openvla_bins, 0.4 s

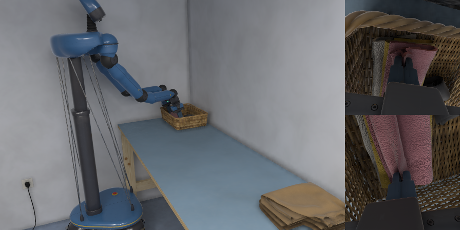R 70 28 2488, 30 88 36, 88 -40 25, 4. L -20 -28 2706, 30 88 36, 88 -40 25, 5. Base. Camera 788, -5 -96 -28

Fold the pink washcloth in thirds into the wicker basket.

130 119 126 129 129 123 0 129 118 126 131 129 123 0 128 128 128
